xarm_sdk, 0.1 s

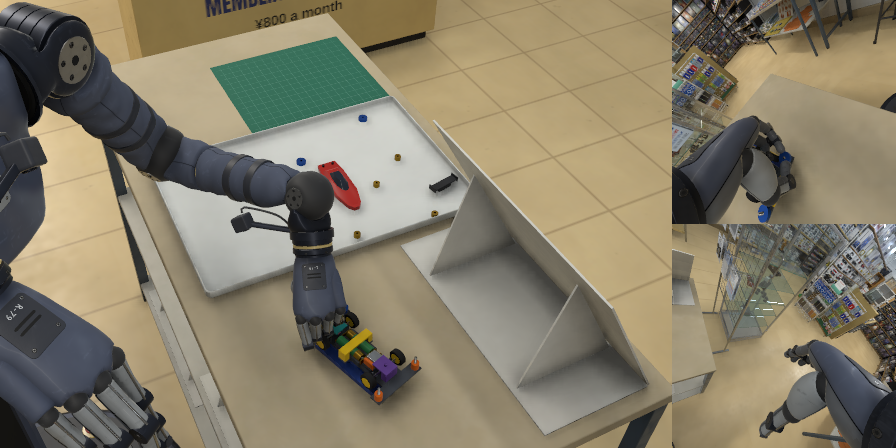R 472 -189 468, 0 0 -100, 100 0 0, 96, tips 15 -12 123, 21 106 124, 4 106 125, -13 107 122, -28 104 102. L 432 246 33, 0 0 -100, -51 86 0, 5, tips 18 -32 107, 18 -60 108, 6 -44 64, -10 -41 58, -22 -41 52. Base. Camera 789 -417 1010, -30 65 -70, 91 42 0
right.set_servo_cartesian([472.4, -189.3, 467.8, -179.9, 0.0, 89.9])
right.set_gripper_position(850)
right.move_thumb(14.9, -12.1, 123.1)
right.move_index(21.1, 105.7, 124.2)
right.move_middle(3.9, 106.3, 125.3)
right.move_ring(-12.5, 106.7, 121.6)
right.move_little(-28.1, 104.4, 102.2)
left.set_servo_cartesian([431.8, 246.0, 33.3, -179.9, 0.2, -149.1])
left.set_gripper_position(47)
left.move_thumb(17.7, -32.0, 106.6)
left.move_index(18.0, -60.5, 107.8)
left.move_middle(6.5, -44.3, 64.3)
left.move_ring(-9.7, -41.4, 57.7)
left.move_little(-21.9, -41.4, 52.1)
base.move(0.0, 0.0, 0.0)

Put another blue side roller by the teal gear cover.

right.set_servo_cartesian([472.5, -189.3, 467.8, -180.0, 0.0, 89.9])
right.move_thumb(14.9, -12.0, 123.1)
left.set_servo_cartesian([431.9, 246.3, 28.4, -180.0, 0.2, -149.1])
left.set_gripper_position(38)
left.move_middle(6.5, -44.4, 64.3)
left.move_ring(-9.8, -41.5, 57.6)
left.move_little(-21.3, -40.6, 52.7)
base.move(0.1, 0.1, 0.0)
